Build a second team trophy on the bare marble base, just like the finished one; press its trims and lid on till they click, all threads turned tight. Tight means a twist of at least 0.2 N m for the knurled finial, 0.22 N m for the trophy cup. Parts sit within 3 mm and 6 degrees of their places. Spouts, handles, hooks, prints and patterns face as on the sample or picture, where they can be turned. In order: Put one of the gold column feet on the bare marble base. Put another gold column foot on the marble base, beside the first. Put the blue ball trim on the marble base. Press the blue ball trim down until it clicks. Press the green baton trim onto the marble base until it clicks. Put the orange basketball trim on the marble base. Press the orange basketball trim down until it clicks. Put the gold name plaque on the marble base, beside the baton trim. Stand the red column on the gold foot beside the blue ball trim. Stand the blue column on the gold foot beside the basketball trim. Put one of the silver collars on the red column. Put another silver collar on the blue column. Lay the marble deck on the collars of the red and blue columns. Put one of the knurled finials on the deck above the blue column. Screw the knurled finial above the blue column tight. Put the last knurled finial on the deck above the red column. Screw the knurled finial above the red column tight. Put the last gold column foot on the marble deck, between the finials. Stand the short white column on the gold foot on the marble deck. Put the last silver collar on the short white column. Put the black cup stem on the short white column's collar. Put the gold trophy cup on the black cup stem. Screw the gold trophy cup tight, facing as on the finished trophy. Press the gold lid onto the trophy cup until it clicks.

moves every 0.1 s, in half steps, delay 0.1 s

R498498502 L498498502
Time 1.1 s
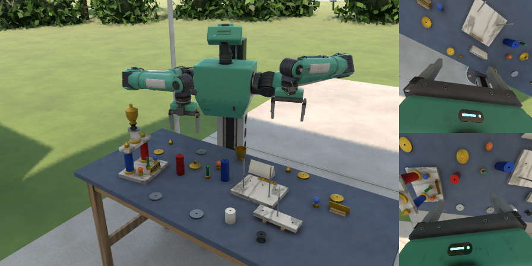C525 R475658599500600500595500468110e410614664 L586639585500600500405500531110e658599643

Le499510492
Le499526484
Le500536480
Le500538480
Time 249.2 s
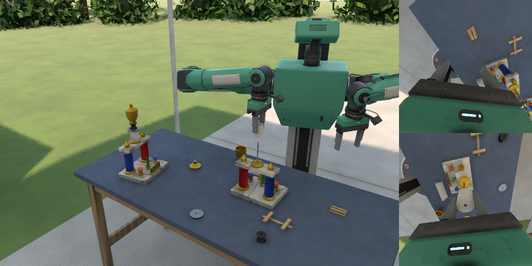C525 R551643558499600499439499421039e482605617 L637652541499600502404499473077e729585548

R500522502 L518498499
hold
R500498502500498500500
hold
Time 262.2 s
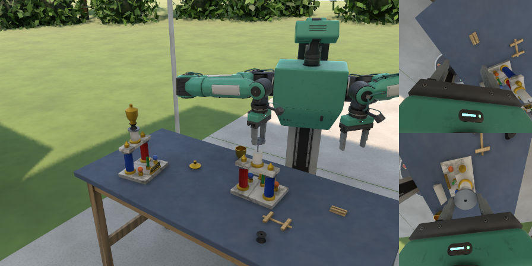C525 R551654558500600500439500421054e481611617 L639652541500600500403500475077e731585549

R500500502
hold
hold
R500514502
R500528502
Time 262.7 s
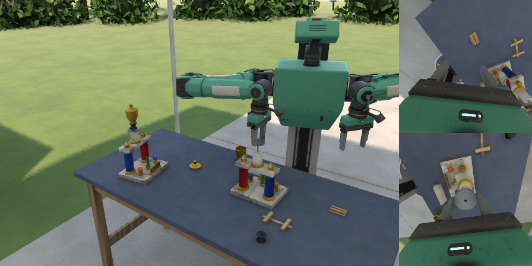C525 R551654558500600500439500421054e481611617 L639652541500600500403500475077e731585549

R500538502
R500538502
R501528504e502508498
R500516502
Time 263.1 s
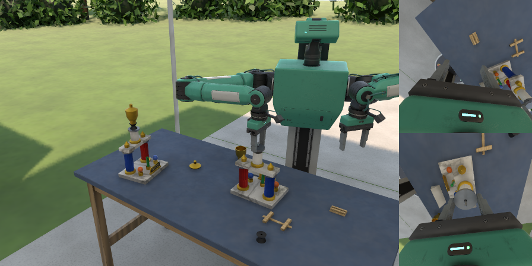C525 R551663558500600500439500421054e480615617 L639652541500600500403500475077e731585549

hold
R500502502500500500516
hold
hold
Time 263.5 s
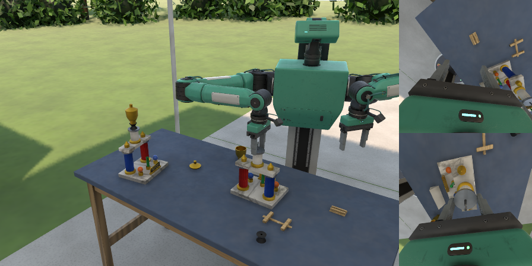C525 R551664558500600500439500421069e480615617 L639652541500600500403500475077e731585549

hold
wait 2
R500478502
R500454502
R502434502
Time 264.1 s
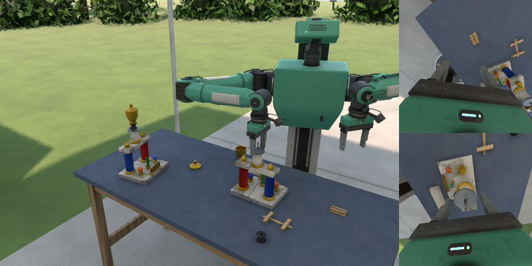C525 R551660558500600500439500421070e480613617 L639652541501600500403500475077e731585549

R502428498
R499440484
R498460466500498500486
R497486440
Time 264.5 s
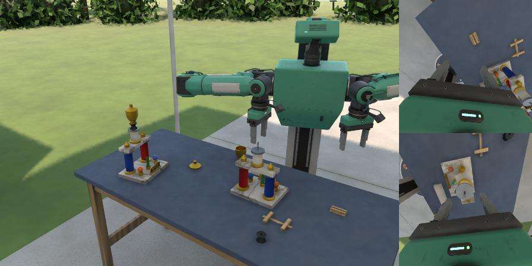C525 R551648556500600500439500421070e483608615 L639652541500600499403500475077e731585549

R495504416500498500500e534496453
R494518403500496500500
R494526401
R494538403498498500500
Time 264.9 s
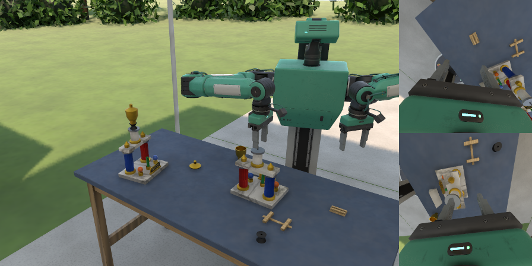C525 R550650537500600501441501419056e490608604 L639652541501600500403500475077e731585549

R495550405498498500500
R494562414498496500500
R494572422
R495580430
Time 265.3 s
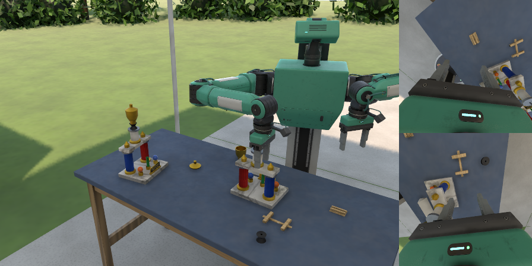C525 R548663515500600501443501418056e499615594 L639652541500600500403500475077e731585549

R496582434498498502500
R496582436
R496586434498498500500
R495588440
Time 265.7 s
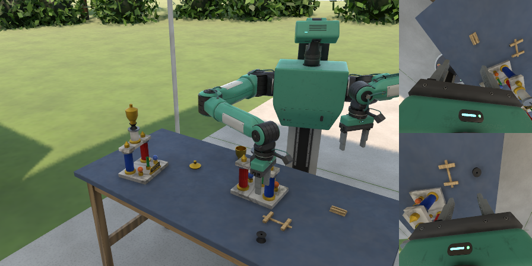C525 R547679503500600501444501417056e510624585 L639652541500600499403500475077e731585549

R496590446498498500500
R497592460
R498590478496498501500
R499570492
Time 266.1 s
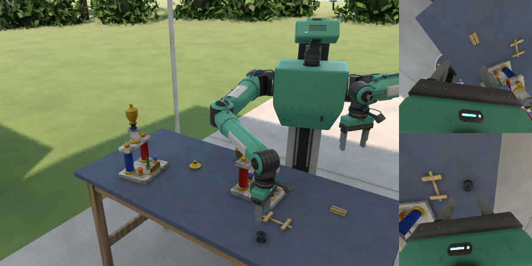C525 R546698492500600501445501417056e520634580 L639652541500600500403500475077e731585549

R500546498
R500520502
hold
R498498502
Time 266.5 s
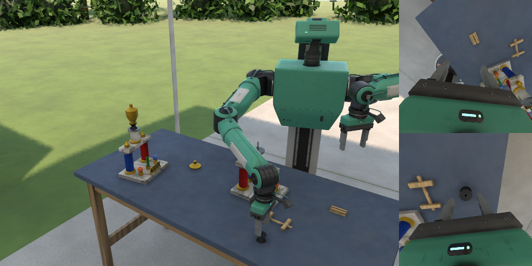C525 R547707491500600500445500416056e521637580 L639652541500600500403500475077e731585549

hold
hold
hold
R498498502
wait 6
R498514502
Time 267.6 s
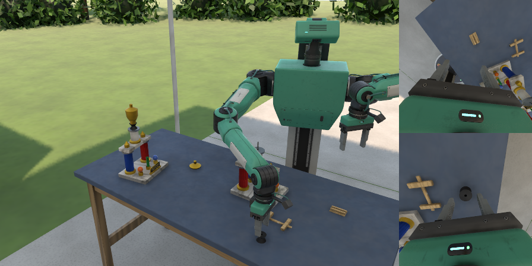C525 R546708491500600500445500416056e521637579 L639652541500600500403500475077e731585549

R498530502
R499540504
R500540502
R500532502500500500500
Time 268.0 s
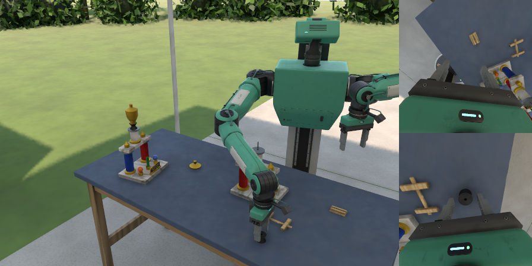C525 R546716491500600500445500416056e523641579 L639652541500600500403500475077e731585549

R500520502
R501508504
hold
hold
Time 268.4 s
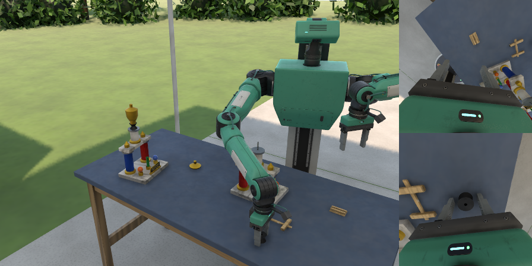C525 R546718491499600500445500416056e523643579 L639652541500600500403500475077e731585549

R498498502500500500460
R498498502500500500460
R500498502500500500460
R500498502500500500490
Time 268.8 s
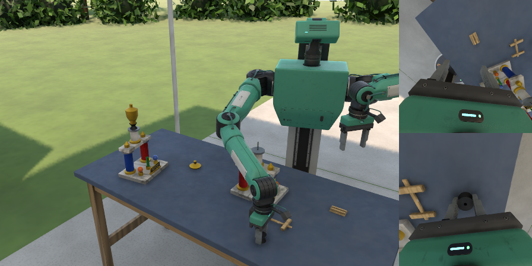C525 R546718491499600500445500416033e524643579 L639652541500600500403500475077e731585549

R500498502500500500490
R499498504500500500490
hold
R498498502
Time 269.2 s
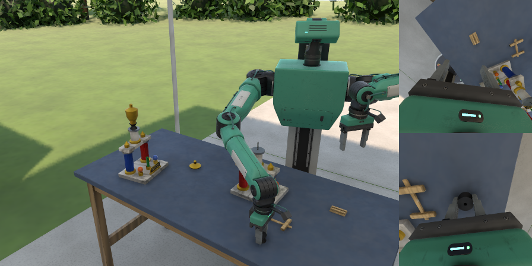C525 R546718491499600500445500416033e524643579 L639652541500600500403500475077e731585549

hold
hold
hold
R500478502
R499458504
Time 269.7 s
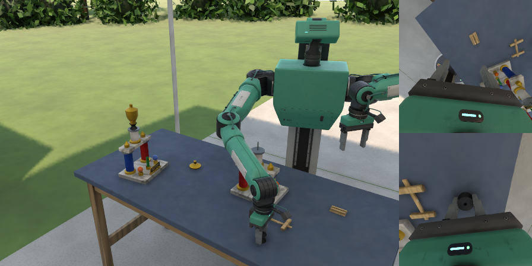C525 R546717491499600500445500416033e523642579 L639652541500600500403500475077e731585549

R499434506
R500420510
R500406520
R502400534
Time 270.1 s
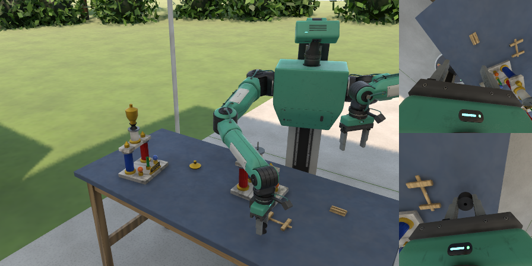C525 R546704492499600500445500416033e518634581 L639652541500600500403500475077e731585549

R502400546500502500500
R502404557
R503408560
R503408560502502500500
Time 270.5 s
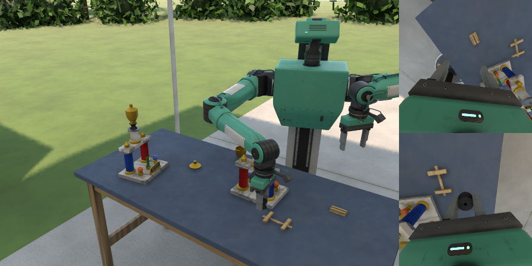C525 R547680504499600500445499417033e506623587 L639652541500600500403500475077e731585549

R503408560e467450529
R503410560500502500500
R504410566500504498500
R505416570
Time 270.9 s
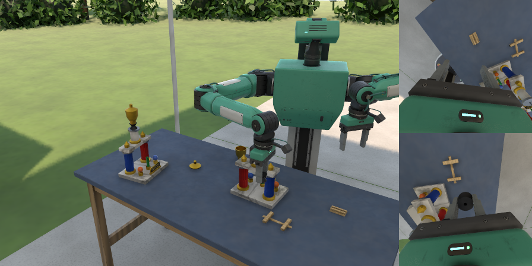C525 R548663515499600499443499418033e498613595 L639652541500600500403500475077e731585549

R505424580502502500500
R506440588502502500500
R508454596502504500500
R507466604
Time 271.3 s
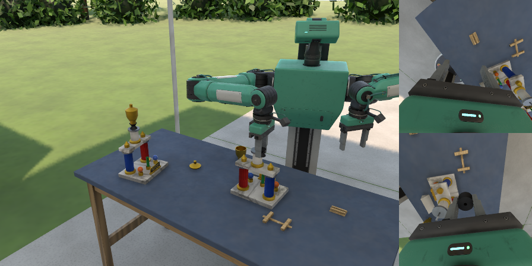C525 R549649532500600499442499419033e490607605 L639652541500600500403500475077e731585549

R507478604502502500500
R506486597502502500500
R506502578502504500500e473498540
R504518554
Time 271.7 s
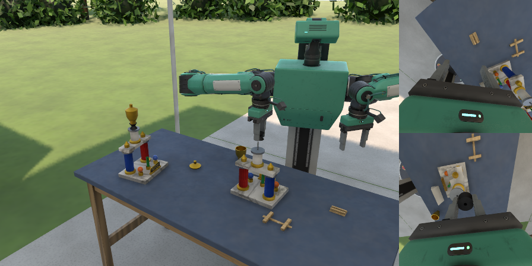C525 R551645555499600500440499420033e483606615 L639652541500600500403500475077e731585549

R503530530
R502532512
R501520504
R500506502
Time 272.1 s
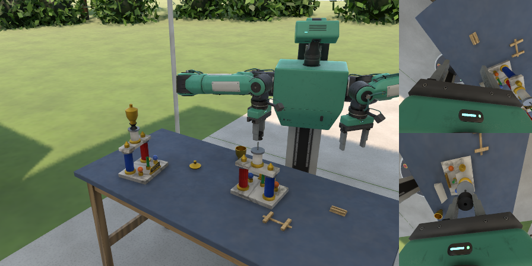C525 R551651558500600501439500421033e481609617 L639652541500600500403500475077e731585549

hold
hold
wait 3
R500500502
R500504502
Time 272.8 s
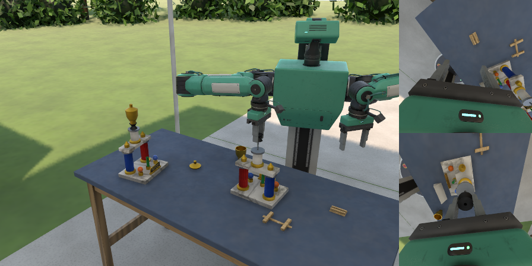C525 R551651558500600500439500421033e481609617 L639652541500600500403500475077e731585549

R500508502
R500508502
R500508502
R500508502
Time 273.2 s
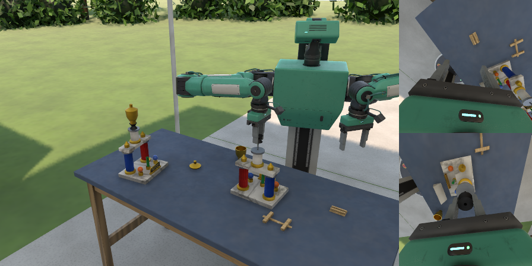C525 R551653558500600500439500421033e481610617 L639652541500600500403500475077e731585549

R500508502
R500508502
R500508502
R500508502
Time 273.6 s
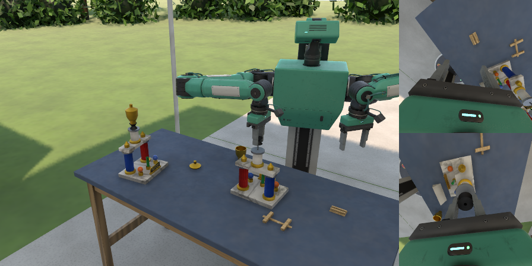C525 R551655558500600500439500421033e481611617 L639652541500600500403500475077e731585549

R501508504
R501508504
R500506502
R500498502
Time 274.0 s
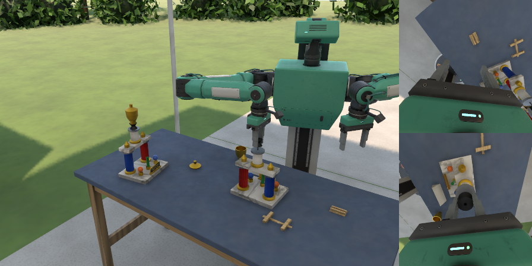C525 R551657559500600500439500421033e481612617 L639652541500600500403500475077e731585549

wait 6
R500500502
R500502502
R500502500
R502502500
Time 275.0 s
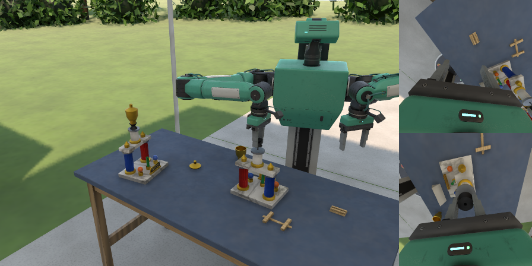C525 R551657559500600500439500421033e481612617 L639652541500600500403500475077e731585549

hold
R503498504
hold
R500498502
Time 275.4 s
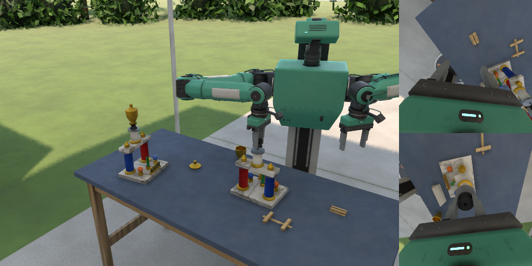C525 R551657559500600500439500421033e481612617 L639652541500600500403500475077e731585549

hold
hold
R500498502
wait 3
R500500502
hold
hold
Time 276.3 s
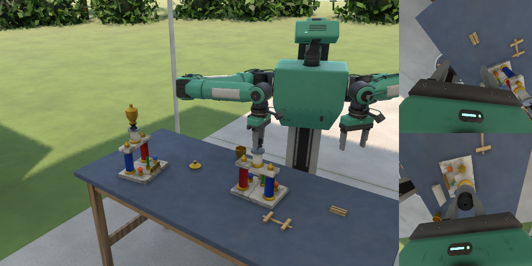C525 R551658558500600500439500421033e481612617 L639652541500600500403500475077e731585549

hold
R500510502
R500520502
R500520502
R500514502
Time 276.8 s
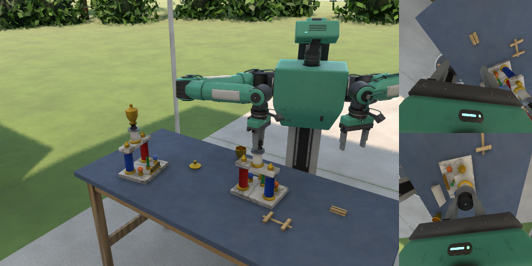C525 R551660558500600500439500421033e481614617 L639652541500600500403500475077e731585549

hold
R500500502500500500517
hold
hold
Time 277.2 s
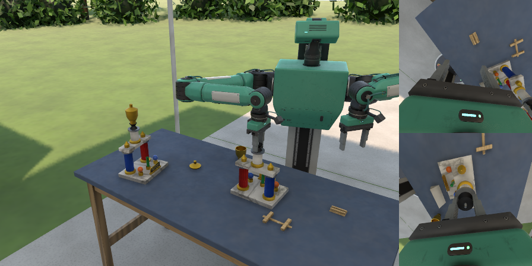C525 R551662558500600501439500421050e480614617 L639652541500600500403500475077e731585549

hold
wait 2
R500478502 L490508512500502500500
R500456502498500500500 L478520524500504500500
R498440502 L466534537500506500500
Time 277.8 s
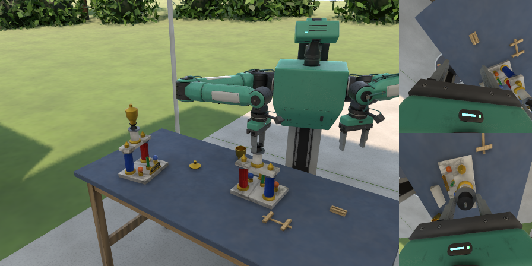C525 R551659558500600500439500421050e481612617 L637654542500600500403500476077e728585548

R492434501 L456546547500506500500
R476452500 L449552554500508500500
R455478500500500500484 L445556557500510500500e423506468
R431506501 L443556557500510502500e417506471
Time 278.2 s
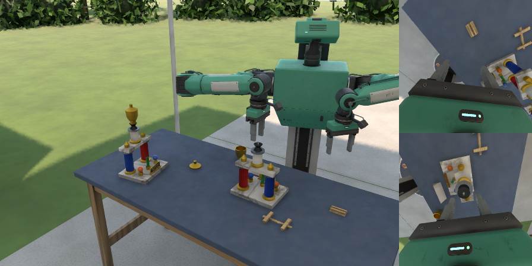C525 R548648558500600500439500421050e479609620 L628664552501600499402501481077e714586541

R414526498 L445556557500508502500
R410544498 L451550552500508500500
R414556500e475526551 L456544547500508500500
R420566498 L468534534500506502500
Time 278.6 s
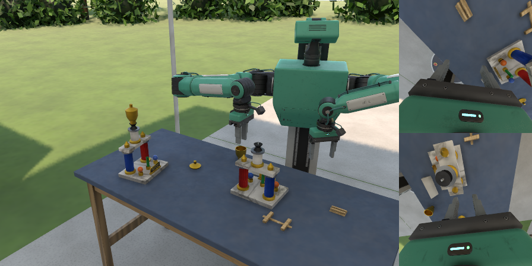C525 R529655558500600500439500421034e473615632 L616676564501600499401501488077e696589536

R428572497 L480522522
R441576499500498500500 L492510512
R451572499
R470556502
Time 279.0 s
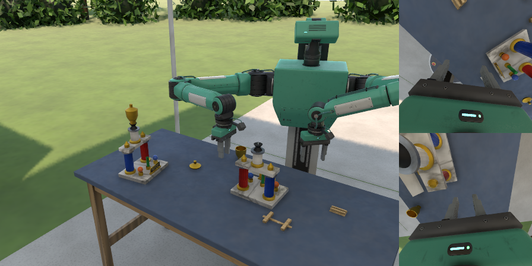C525 R514671557500600500440500420034e470622639 L612681568500600499401500490077e691590535

R490538502
R500518500
R502504500
hold
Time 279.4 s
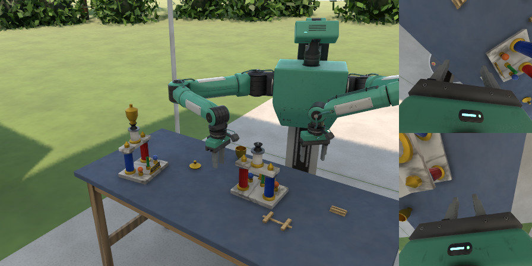C525 R511679557500600500440500420034e470624640 L612680568500600499401500490077e691590535

hold
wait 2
R506496501 L504498501
hold
hold
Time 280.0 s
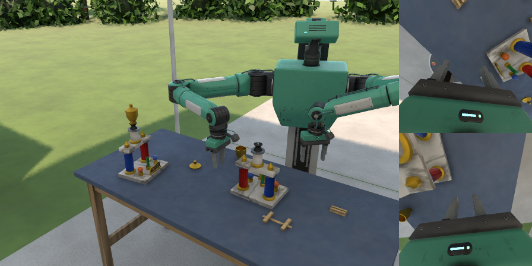C525 R512679557500600500440500420034e470624640 L612680568500600500401500490077e691590535

hold
B500499500
B497494500
B491484500
R499498504 B484473501
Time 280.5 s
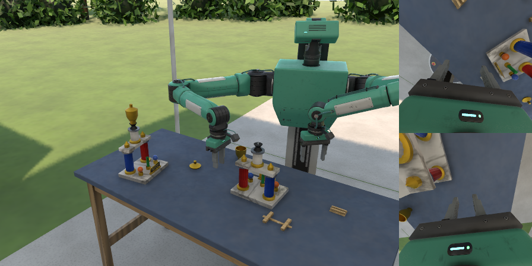C525 R511679558500600500440500420034e467624642 L611681568500600500401500490077e689590538

L497496507498502498500 B478462501
B474454501
B471449501
B469446501
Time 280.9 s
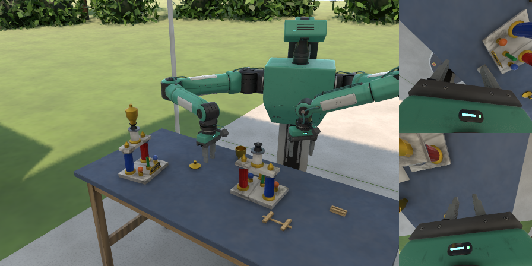C525 R495679576500600500440500420034e453624658 L596680586501600499400500490077e675590554

B469446501
B470448501
B473452500
B477459500
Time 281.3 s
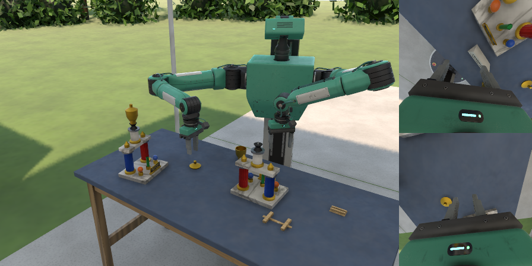C525 R478679595500600500440500420034e435624677 L578680605501600499401501490077e657590573

B483470500
B488480501
hold
L504500499
